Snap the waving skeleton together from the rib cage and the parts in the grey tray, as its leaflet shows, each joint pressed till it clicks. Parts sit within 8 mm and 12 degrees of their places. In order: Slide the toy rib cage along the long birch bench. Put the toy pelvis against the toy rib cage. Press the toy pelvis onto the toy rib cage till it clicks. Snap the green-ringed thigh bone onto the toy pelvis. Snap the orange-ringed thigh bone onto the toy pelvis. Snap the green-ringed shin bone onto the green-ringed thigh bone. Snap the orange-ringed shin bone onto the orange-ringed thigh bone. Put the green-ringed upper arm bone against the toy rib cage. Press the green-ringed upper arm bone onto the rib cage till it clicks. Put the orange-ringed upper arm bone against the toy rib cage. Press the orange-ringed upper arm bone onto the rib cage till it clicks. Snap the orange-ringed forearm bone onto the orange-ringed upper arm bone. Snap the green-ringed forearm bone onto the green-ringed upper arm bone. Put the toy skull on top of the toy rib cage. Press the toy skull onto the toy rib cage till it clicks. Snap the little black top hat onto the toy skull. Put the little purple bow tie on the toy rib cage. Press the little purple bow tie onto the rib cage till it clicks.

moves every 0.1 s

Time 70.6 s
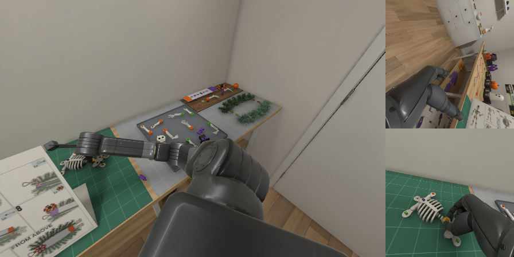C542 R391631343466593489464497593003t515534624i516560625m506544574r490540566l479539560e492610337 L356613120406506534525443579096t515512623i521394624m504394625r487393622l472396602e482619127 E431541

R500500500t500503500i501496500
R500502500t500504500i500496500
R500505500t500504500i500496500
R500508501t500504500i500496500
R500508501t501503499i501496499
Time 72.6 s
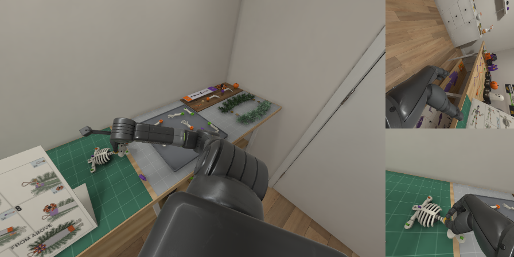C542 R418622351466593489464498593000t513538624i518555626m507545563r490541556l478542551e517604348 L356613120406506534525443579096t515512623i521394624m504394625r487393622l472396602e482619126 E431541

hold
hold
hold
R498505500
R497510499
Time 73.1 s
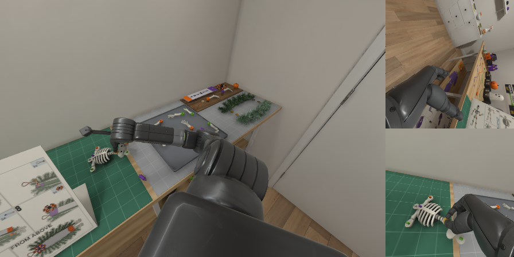C542 R418622351466593489464498593000t514538624i517555625m507545562r490543556l478542551e517604347 L356613120406506534525443579096t515512623i521394624m504394625r487393622l472396602e482619126 E431541

R494516498
R491516498500501500500
R488515497500502500500
R486512496
R482509495500503500500
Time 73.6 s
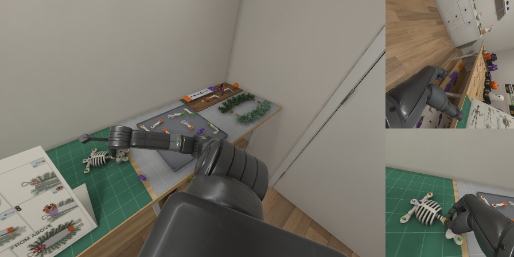C542 R414629349466593489466498594000t514537624i517555625m507545562r490543556l478542551e514608344 L356613120406506534525443579096t515512623i521394624m504394625r487393622l472396602e482619126 E431541

R480505494
R481501494501503501500
R485500495
R490500497
hold
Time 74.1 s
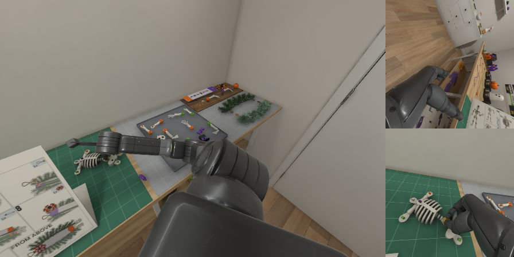C542 R406631347465593491469497595000t514537624i517555625m507545562r490543556l478542551e505611341 L356613120406506534525443579096t515512623i521394624m504394625r487393622l472396602e482619126 E431541

R498500500
hold
hold
hold
R495499500
R490499499
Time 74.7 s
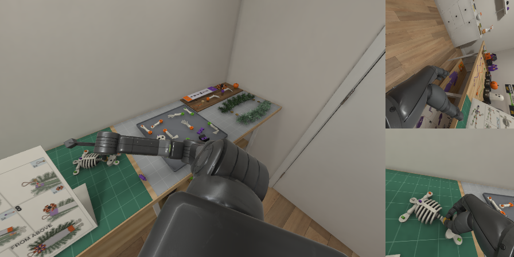C542 R405631346465593491469497595000t514538624i517555625m507545562r490543556l478542551e504611340 L356613120406506534525443579096t515512623i521394624m504394625r487393622l472396602e482619126 E431541

R482500498
R477500498
R474500497
R476500497e477497495
R481501498e482496496
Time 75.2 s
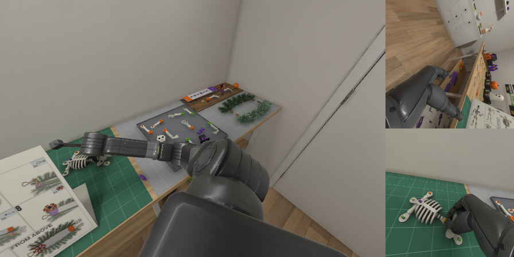C542 R394631345465593491469497595000t514538624i517555625m507545562r490543556l478542551e495611337 L356613120406506534525443579096t515512623i521394624m504394625r487393622l472396602e482619127 E431541

R487502499
R493501500
hold
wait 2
Rt502510496i501490496m500500501r500500501
Rt501502498i500498498m500500504r500499504l501498502
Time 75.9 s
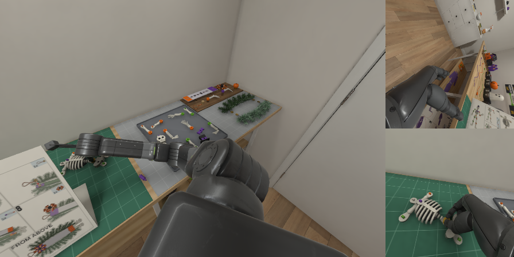C542 R392631344465593491469497595000t514538624i517555625m507545563r490543556l478542551e492611336 L356613120406506534525443579096t515512623i521394624m504394625r487393622l472396602e482619127 E431541

Rt501493500i499507500m500499509r500498508l500499504
Rt501491500i498510500m500499507r500499506l500498505
Rt501490501i498510501l500499504
Rt500495500i499505500m500500502r500500502l500500502
Rt500498500m500500502r500500502l501500502
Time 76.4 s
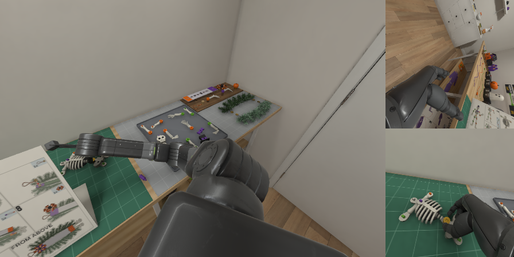C542 R392631344465593491469497595011t515528624i515565625m507544571r490541563l478539557e492611336 L356613120406506534525443579096t515512623i521394624m504394625r487393622l472396602e482619127 E431541

hold
Rm499500502r500500502l500500502
Rr500499501l500500502
R500499501m500500502
hold
R500497501
R500494501
R500492501
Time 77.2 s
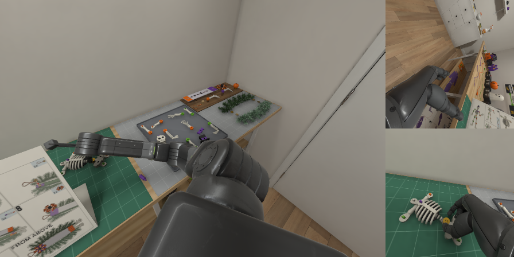C542 R392630344465593491469497595012t515528624i515566625m507544574r490540566l478539560e491610336 L356613120406506534525443579096t515512623i521394624m504394625r487393622l472396602e482619127 E431541

R500492501
R501494500
R500496500
hold
R500499501
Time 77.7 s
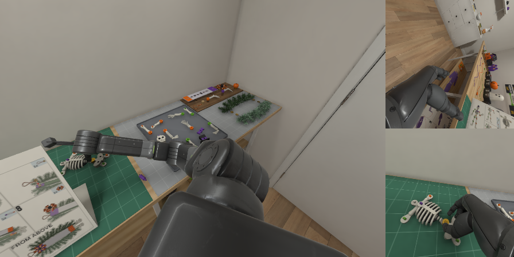C542 R392628344465593491469497595012t515528624i515566625m507544574r490540566l478539560e491610337 L356613120406506534525443579096t515512623i521394624m504394625r487393622l472396602e482619127 E431541

hold
R501498502t500496500i500504500
R503490507499502499500t500491500i500509500
R506480514499506499500
R513474529500512499500
R520476541500517499500
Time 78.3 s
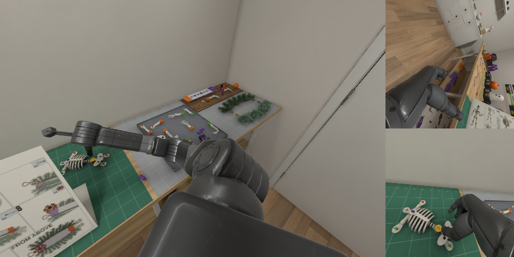C542 R395621351465593494478498598025t515519624i515574625m507544575r490540566l478539560e490608338 L356613120406506534525443579096t515512623i521394624m504394625r487393622l472396602e482619127 E431541

R526483551500520499500
R529491552500522499500e509490513
R533497552500522498500
R535499550500523498500
R537499549500522498500
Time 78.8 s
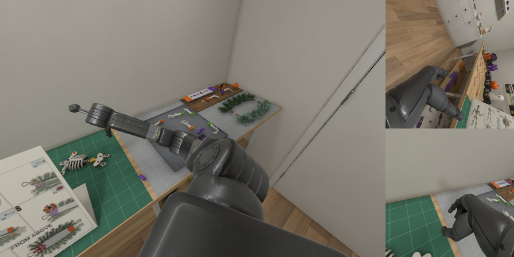C542 R409617376467594506514499599025t515519624i515575625m507544575r490540566l478539560e494603344 L356613120406506534525443579096t515512623i521394624m504394625r487393622l472396602e482619126 E431541

R538500547500522498500
R540499546499522498500
R541500544499522499500e513492510
R543500543500522499500e514491510
R545500541500522498500e515491509
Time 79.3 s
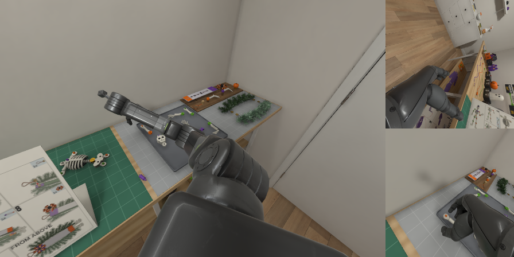C542 R428618397473595516547499588025t515519624i515575625m507544575r490540566l478539560e500600348 L356613120406506534525443579096t515512623i521394624m504394625r487393622l472396602e482619126 E431541

R548499539499522498500e514492508
R549499538499522499500e514492508
R551499536499523499500e515492508
R552499534499523499500
R553499531499522499500
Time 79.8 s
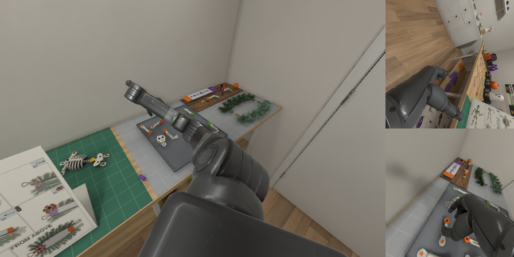C542 R452617415481596522576500565025t515519624i515575625m507544575r490540566l478539560e507596352 L356613120406506534525443579096t515512623i521394624m504394625r487393622l472396602e482619126 E431541

R553499529499521499500
R555499527499522499500
R557499525499522499500
R557500522499522499500
R558501520499521499500
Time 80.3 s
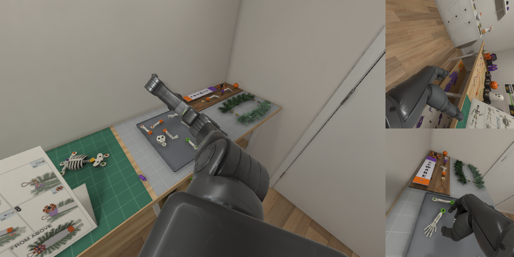C542 R479618428491596525594500535025t515519624i515575625m507544575r490540566l478539560e514593354 L356613120406506534525443579096t515512623i521394624m504394625r487393622l472396602e482619126 E431541

R558506517499521499500
R556511515499520499500e517493503
R547517511499517499500
R534519507500513499500
R518516503500507500500
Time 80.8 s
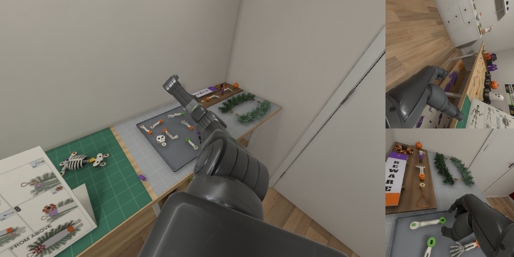C542 R500623434498597525600500509025t515519624i515575625m507544575r490540566l478539560e520591356 L356613120406506534525443579096t515512623i521394624m504394625r487393622l472396602e482619126 E431541

R507510501
hold
hold
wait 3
R498499499
R497499498
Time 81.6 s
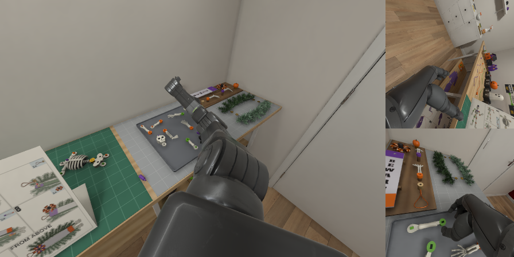C542 R502626434498597525600500507025t515519624i515575625m507544575r490540566l478539560e521591355 L356613120406506534525443579096t515512623i521394624m504394625r487393622l472396602e482619126 E431541

hold
R499499499
hold
hold
R498507504500501500500t500503500i500498500
R497515507t500505500i500496500
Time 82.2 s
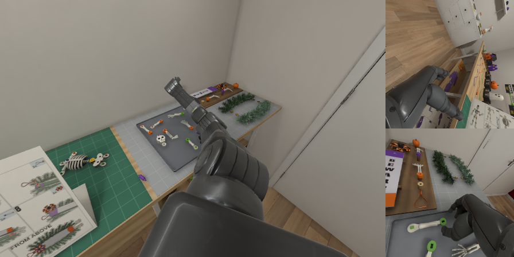C542 R502628435498597525600500506024t515520624i515574625m507544574r490540566l478539560e520591355 L356613120406506534525443579096t515512623i521394624m504394625r487393622l472396602e482619126 E431541

R496518506
R498514503t500504500i500496500
R499508500t500503500i500496500
Ri499496500
R499500499t499503500i499496500
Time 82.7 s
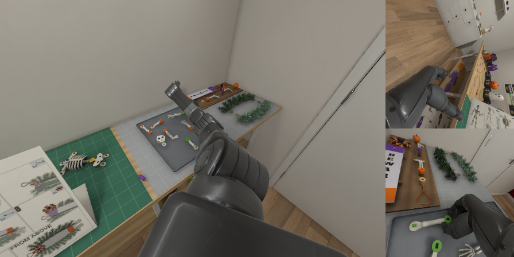C542 R502633436498597525600500506015t516526624i515568625m507544574r490540566l478539560e518592355 L356613120406506534525443579096t515512623i521394624m504394625r487393622l472396602e482619126 E431541

Ri500496500
Rt499503500i500495500
Rt500503500i500495500
Rt500503500i500495500
R499499500t501504500i501495500
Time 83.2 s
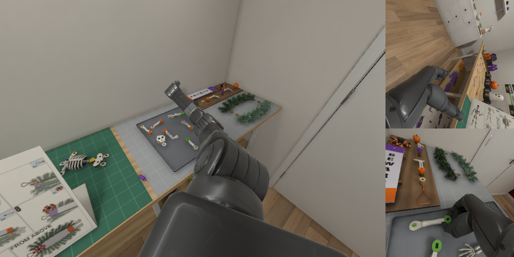C542 R502633436498597525600500506009t515529624i515562626m507544574r490540566l478539560e518593355 L356613120406506534525443579096t515512623i521394624m504394625r487393622l472396602e482619126 E431541

Rt501503500i501496499
Rt501509498i502490497m500500497r500500498l501500498
Rt501515495i502485494r500500497
R498493500t501517494i502485494m500500497l501500497
R497481499501499500500t501518494i502483494m500500497r500500497
